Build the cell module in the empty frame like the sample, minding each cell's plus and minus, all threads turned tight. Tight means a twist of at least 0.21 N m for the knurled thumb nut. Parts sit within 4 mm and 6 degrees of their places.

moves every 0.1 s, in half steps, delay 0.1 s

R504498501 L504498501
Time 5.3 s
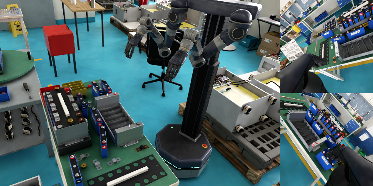C533 R496663619500600500436500423096t515488623i521606624m504606625r487607622l472604602e553670664 L552652533500600500564500577096t515512623i521394624m504394625r487393622l472396602e601656595

hold
L502500500i501500500r500511501l500502501
L502500500i502500500m501500500r500542494l502524507
Lm502500500r502564467l506554496
Li502500500r503552448l507562468
Lr502525453l504539454
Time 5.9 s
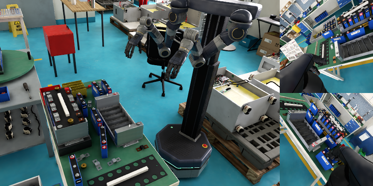C533 R496663619500600500436500423096t515488623i521606624m504606625r487607622l472604602e553670664 L551652533500600500564500577096t515512623i523395624m505394625r488448604l476436606e601656595

Lr501504475l502512462
hold
Lr500499497
Lr500500498l500500498
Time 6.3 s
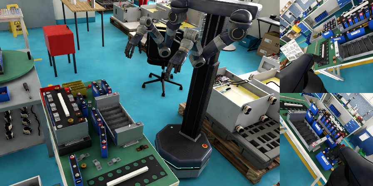C533 R496663619500600500436500423096t515488623i521606624m504606625r487607622l472604602e553670664 L551652533500600500564500577096t515512623i524395624m506394625r490460568l479461562e601656595

Ri501500500r500489501l500498501 Lr500500499
Ri502500500m501500500r500458494l502476507
R502498500m502500500r502436467l506446496
Rm502500500r503448447l507438468
Ri501500500r502475456l504461454
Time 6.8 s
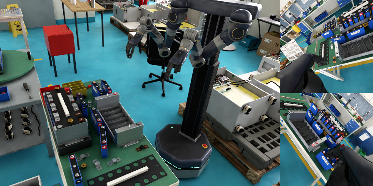C533 R496663619500600500436500423096t515488623i523605624m505606625r488551604l476564606e553670665 L551652533500600500564500577096t515512623i524395624m506394625r490460566l478461560e601656595

Rr501496478l502488462
hold
Rt500501500i500499500m500499500r500501495l501500494 Lt500499500i500501500m500501500
Rt500509501i500488501m500491500 L519498492t500491501i500512501m500509500
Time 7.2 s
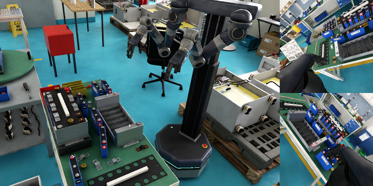C533 R496663619500600500436500423096t515488623i524605624m506606625r490539570l479539561e553670665 L551652533500600500564500577096t515512623i524395624m506394625r490460566l478461560e601656595

R504494499t500511501i500485501m500488500 L543498481t500489501i500515501m500512500
R504492499t500515501i500487500m500488500 L569500470t500485501i500513500m500512500
R504494501t500513500i500489500m500488500 L590500458t500488500i500511500m500512500
Rt500513500i500488500m500488500 L601500454t500488500i500512500m500512500
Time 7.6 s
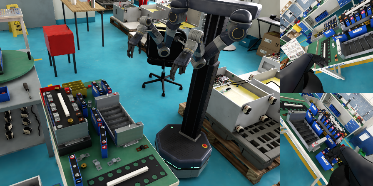C533 R496662619500600500436500423079t515499624i524591625m506595625r490540567l479539560e552670665 L560652529500600500564500577079t515501624i524409625m506405625r490460566l478461560e602657593

Rt500514500i500487500m500488500 L603498453t500487500i500513500m500512500e498506468
Rt500513500i500488500m500488500 L601498454t500487500i500510500m500512500e491500463
Rt500511500i500488500m500488500 L599500454t500495500i500505500m500505500e489498453
Rt500509500i500488500m500488500 L588500460t500498500i500502500m500505500
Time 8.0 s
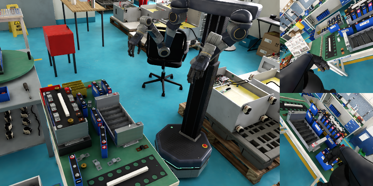C533 R496662619500600500436500423044t515517624i524575625m506579625r490540567l479539560e552670665 L584652517500600500564500576046t515484624i524424625m506421625r490460566l478461560e602659582

Rt500509500i500488500m500488500 L569498468t500502500m501500500
Rt500509500i500495500m500488500 L543500479t500491499i499505499m500505499r500499499l501500499
Rt500509500i500495500m500495500 L517500493500500500500t500497500i500501500m500502500r500499500
Rt500504500i500498500m500495500 L504500501t501489498i500505499m500506498r500500499
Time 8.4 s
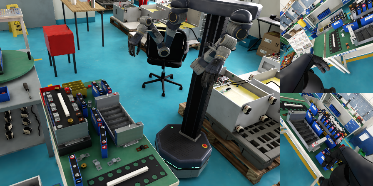C533 R496662619500600500436500423020t515528624i524563625m506564626r490540567l479539560e552670665 L597652511500600500564500577040t515480624i523427625m506425625r490460566l479461560e601658576

Rt500504500 Lt500502500i500498500m500500501r500500501
Rt500503499i500497499m500496499r500500499
Rt501511496i499494498m500494497r500500497l500501498 Li500497501m500498501
Rt500501500i500501500m501500500r500500499l500501500 L504498499
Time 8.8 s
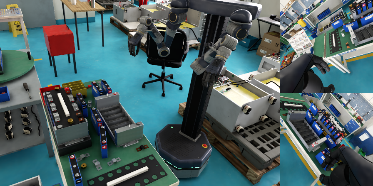C533 R496662619500600500436500423011t515533624i524560625m506560625r490540566l479539559e552670665 L597652512500600500564500576039t515480624i523427625m506426626r490460566l479461559e601658576

R506498499t500498501i500502501m500502501l500500501
Rr500500501 L504500501
R504498501r500500501 L504500501
hold
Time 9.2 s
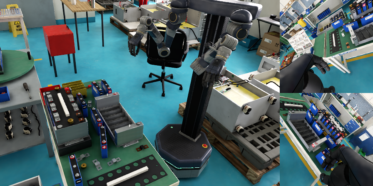C533 R496662619500600500436500423012t515533624i523561626m506561625r490540566l479539560e552670665 L597652511500600500564500576041t515481624i524426626m506426625r490460566l479461559e601658576

hold
hold
B503495501
B509487503
B515478506
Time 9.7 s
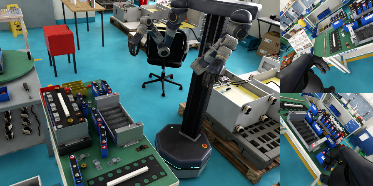C533 R496661619500600500436500423012t515533624i523561626m506561625r490540566l479539560e549670665 L597652511500600500564500577041t515481624i524426626m506426625r490460566l479461559e598658576

B520471508
B525464509
B529458510
B532453512
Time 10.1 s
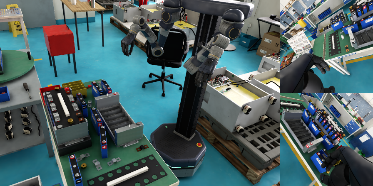C533 R478662617500600500438500422012t515533624i523561626m506561625r490540566l479539560e529670665 L582652512500600500562500578041t515481624i524426626m506426625r490460566l479461559e581658577

B534449513
B536447514
B537446514
B537446514
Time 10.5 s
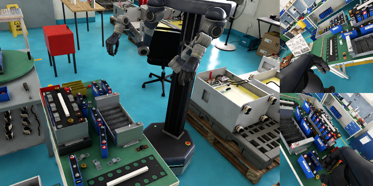C533 R455662614500600500441500420012t515533624i523561626m506561625r490540566l479539560e507670664 L562652514500600500559500580041t515481624i524426626m506426625r490460566l479461559e561658578

B536447514
B535450513
B532454512
B528460510
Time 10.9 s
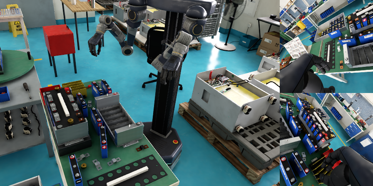C533 R426662610500600500444500417012t515533624i523561626m506561625r490540566l479539560e477670662 L538652514500600500556500583041t515481624i524426626m506426625r490460566l479461559e535658578

B523466509
B518472507
B513480505
B508489503
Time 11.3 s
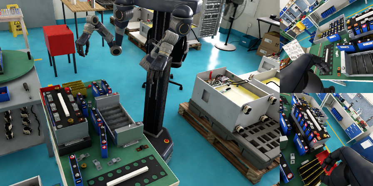C533 R408662606500600500447500415012t515533624i523561626m506561625r490540566l479539560e457670660 L522652513500600500554500584041t515481624i524426626m506426625r490460566l479461559e517658577

hold
hold
hold
hold
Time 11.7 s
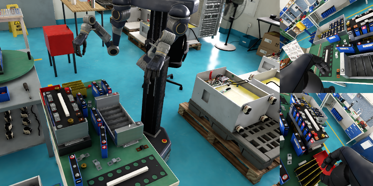C533 R405662605500600500447500415012t515533624i523561626m506561625r490540566l479539560e453670659 L520652513500600500553500585041t515481624i524426626m506426625r490460566l479461559e514658577

hold
hold
hold
hold
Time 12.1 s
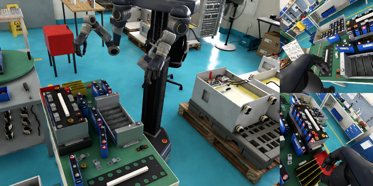C533 R405662605500600500447500415012t515533624i523561626m506561625r490540566l479539560e453670659 L519652513500600500553500585041t515481624i524426626m506426625r490460566l479461559e514658577

hold
R500516492500488500500
R494538481500474500500e519508482
R488562470500460500500e520510476
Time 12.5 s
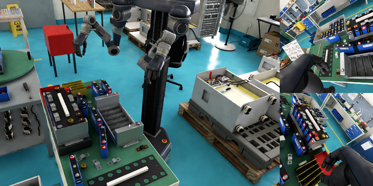C533 R404665604500600500453500412012t515533624i523561626m506561625r490540566l479539560e455671657 L520652513500600500553500585041t515481624i524426626m506426625r490460566l479461559e514658577

R484580460500448500500
R483590454498440500500
R482594452498436502500
R482596452498436502500
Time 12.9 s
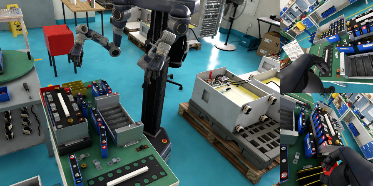C533 R401680596501600500486500401012t515533624i523561626m506561625r490540566l479539560e455671656 L519652513500600500553500585041t515481624i524426626m506426625r490460566l479461559e514658577

R481596455498436502500
R482594459498442500500
R484586462498452500500
R491566475498468502500e453480489
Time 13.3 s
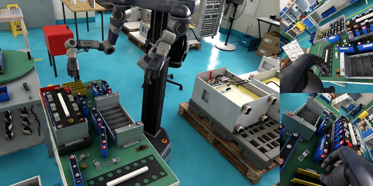C533 R396705585501600500537500407012t515533624i523561626m506561625r490540566l479539560e438666655 L519652513500600500553500585041t515481624i524426626m506426625r490460566l479461559e514658577

R498544488498484502500
R502522498500494502500
hold
hold
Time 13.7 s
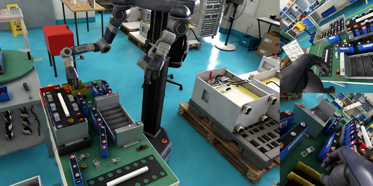C533 R395714582500600500548500412012t515533624i523561626m506561625r490540566l479539560e435664655 L519652513500600500553500585041t515481624i524426626m506426625r490460566l479461559e514658577

R502498502498500500500
R502498500
hold
hold
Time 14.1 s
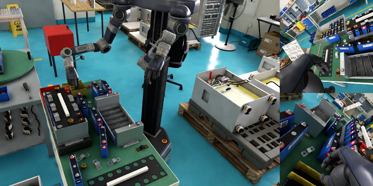C533 R395713582500600500548500412012t515533624i523561626m506561625r490540566l479539560e436664655 L519652513500600500553500585041t515481624i524426626m506426625r490460566l479461559e514658577

hold
R502520502
R503542504
R503544504502500500500
R502536502
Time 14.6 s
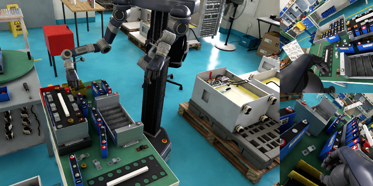C533 R395718582500600500548500412012t515533624i523561626m506561625r490540566l479539560e436665654 L519652513500600500553500585041t515481624i524426626m506426625r490460566l479461559e514658577

R502520502
R504504501
hold
hold
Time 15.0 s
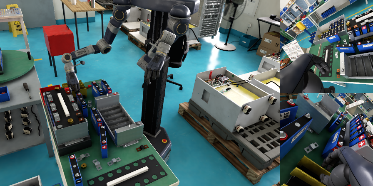C533 R395723582500600500548500412012t515533624i523561626m506561625r490540566l479539560e436665653 L519652513500600500553500585041t515481624i524426626m506426625r490460566l479461559e514658577

Rt500504500i500495500m500496500
Rt500505500i500494500m500495500
Rt500505500i500494500m500495500
Rt500505500i500493500m500495500
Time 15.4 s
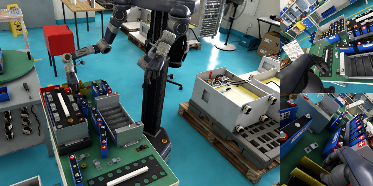C533 R395723582500600500548500412005t515537624i524556626m506557626r490540566l479539560e436665653 L519652513500600500553500585041t515481624i524426626m506426625r490460566l479461559e514658577

Rt500504500m500495500
Rt500502500i500497499m500497500
Rt500505498i499496498m500499499r500500499l500500499
Rt501509497i499496498m500498498r500500497l501500497
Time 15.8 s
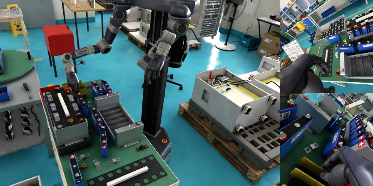C533 R395723582500600500548500412000t515537625i524552626m506553626r490540566l479539560e436665653 L519652513500600500553500585041t515481624i524426626m506426625r490460566l479461559e514658577

Rt501510496i499498498
Rt501509497i500499499r500500497
R502494502t501508497r500500497l501500497
R502484502
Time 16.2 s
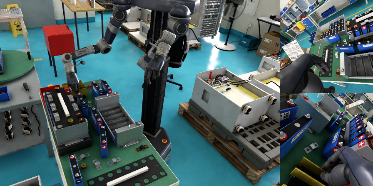C533 R395723582500600500548500412000t515537625i524551626m506552625r490540562l479539557e437665653 L519652513500600500553500585041t515481624i524426626m506426625r490460566l479461559e514658577

R502474502r500500497
R502466502r500500497l500501498
R502462500
R502462500
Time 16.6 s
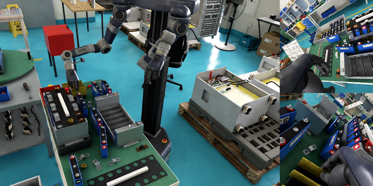C533 R395717582500600500548500412000t515537624i524551626m506553625r490540559l479540554e436665654 L519652513500600500553500585041t515481624i524426626m506426625r490460566l479461559e514658577

R502466502r500501499l500501499
R502480502
hold
Ri500501499m500497498r499501499
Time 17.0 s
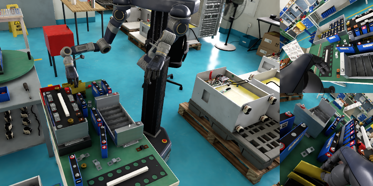C533 R395712582500600500548500412000t515538624i524550626m506554625r490541558l479541553e436664654 L519652513500600500553500585041t515481624i524426626m506426625r490460566l479461559e514658577

hold
R502494502
R502472502
R502444502e484490509
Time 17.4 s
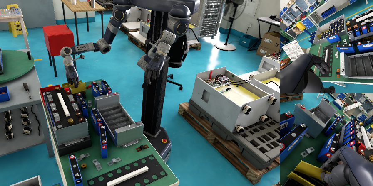C533 R395710583500600500548500412000t515538624i524550626m506554625r490541558l478541553e435664654 L519652513500600500553500585041t515481624i524426626m506426625r490460566l479461559e514658577

R502410500e474484511
R506386499e467478507
R513376491e461474500
R528384478e462476491
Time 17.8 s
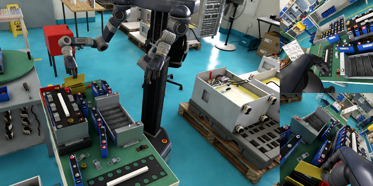C533 R395690582500600500548500412000t515538624i524550626m506554625r490541558l478541553e431661656 L519652513500600500553500585041t515481624i524426626m506426625r490460566l479461559e514658577

R555422450498502500500e480492482
R581464427496504501500e502508471
R596498416496506501500e518518466
R597518416496506501500t503508498r500501499e526522464
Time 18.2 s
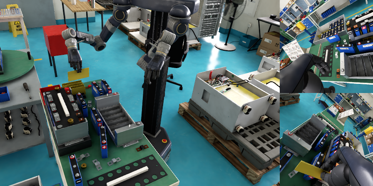C533 R411677567499600499545499411000t515538624i524550626m506554625r490541558l478541553e428660650 L519652513500600500553500585041t515481624i524426626m506426625r490460566l479461559e514658577

R597524416494504501500e525520462
R596526416494504501500e521516461
R596526416496506501500e514510458
R596526416496506503500e509506453
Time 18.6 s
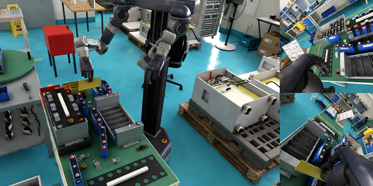C533 R432682548499600496542497409000t515538625i524550626m506554625r490542557l478541553e432664641 L519652513500600500553500585041t515481624i524426626m506426625r490460566l479461559e514658577

R596526416495506503500e508502447
R596526416494506501500e505498442
R596526416494504501500e503492434
R596528416495504503500e508488427
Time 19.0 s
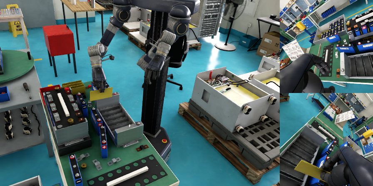C533 R451688531497600494539495408000t515538625i524551626m506554625r490542557l478541553e433663632 L520652513500600500553500585041t515481624i524426626m506426625r490460566l479461559e514658577

R593528414495506503500e513484420
R593526414494506501500e518480415
R592532417494506501500e528476415
R586540422495506503500
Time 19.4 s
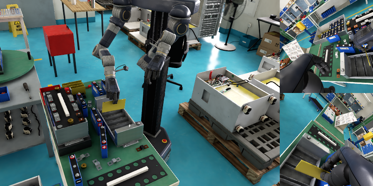C533 R472694512496600491536493407000t515538625i524551626m506554625r490542557l478541553e436660614 L520652513500600500553500585041t515481624i524426626m506426625r490460566l479461559e514658577

R569558437
R546572456496502501500
R520568480
R503550495498502500500
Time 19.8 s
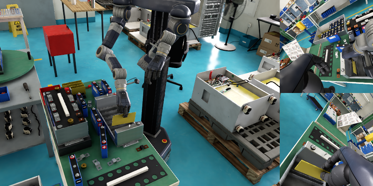C533 R486709500494599489534492406000t515538625i524551626m506553625r490542557l478541553e446656600 L520653513500600500553500585041t515481624i524426626m506426625r490460566l479461559e514658577

R494526501
hold
hold
hold
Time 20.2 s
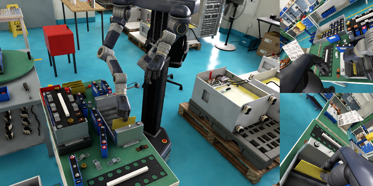C533 R486713500494599489533491406000t515538625i524551626m506553625r490542557l478541553e447657600 L520652513500600500553500585041t515481624i524426626m506426625r490460566l479461559e514658577

hold
hold
hold
R498498502
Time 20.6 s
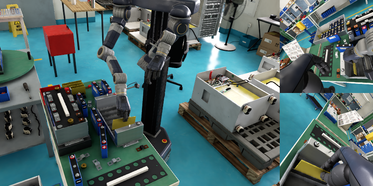C533 R486713500494599489533491406000t515538625i524551626m506553625r490542557l478541553e447657600 L520652513500600500553500585041t515481624i524426626m506426625r490460566l479461559e514658577

hold
hold
hold
R500498502504496499500
R502500502505492497500
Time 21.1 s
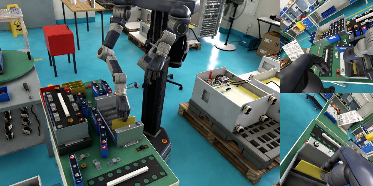C533 R485713500494599489533491406000t515538625i524551626m506553625r490542557l478541553e446657600 L520652513500600500553500585041t515481624i524426626m506426625r490460566l479461559e514658577

R503506504
R505512505502498500500
R505516505
R505516503
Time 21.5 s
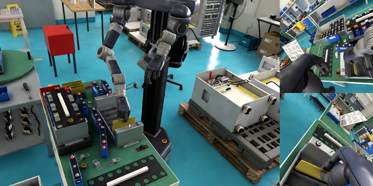C533 R486715500496600492537494407000t515538625i524551626m506553625r490542557l478541553e447656599 L520652513500600500553500585041t515481624i524426626m506426625r490460566l479461559e514658577

R503516504500502498500
R500516502501502496500
R496516501505500493500
R491516498506498491500
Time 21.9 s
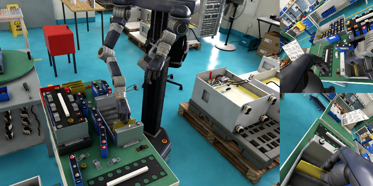C533 R486719500498600493536494407000t515538625i524551626m506553624r490542557l478541553e448656598 L520652513500600500553500585041t515481624i524426626m506426625r490460566l479461559e514658577

R491516498504500489500
R494512499502500491500
R498506500
hold
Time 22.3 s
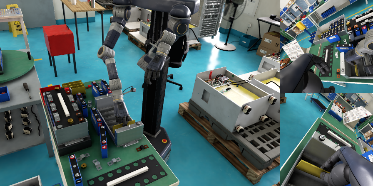C533 R485722499505600497536495407000t515538625i524551626m506553624r490542557l478541553e448655597 L520652513500600500553500585041t515481624i524426626m506426625r490460566l479461559e514658577

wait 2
Rt501505498m500499499
Rt500499500m500499500
Rt500498500i500502501m500502500
Rt500498500i500504501m500503500
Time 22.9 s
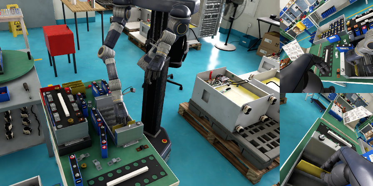C533 R485722499505600496536495407001t515536625i523550626m507553625r490542557l478541553e448655597 L520652513500600500553500585041t515481624i524426626m506426625r490460566l479461559e514658577

Rt501497500i500506501m500505500
Rt500495500i501511501m500506500r500500502l500500502
Rt500496500i500507500m500504501l500500503
Rt500499500i501510500r500498506
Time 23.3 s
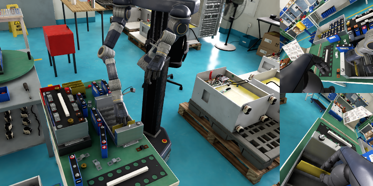C533 R485722499505600496536495407010t515532625i523556627m507559624r490542558l478541553e448655597 L520652513500600500553500585041t515481624i524426626m506426625r490460566l479461559e514658577

Rt500501500i500504499r500500504l500500503
Rt500502500i500502499r500500504l501498503
R501488504r500500502l501498503
R501468504r500500502l501499503e484494499
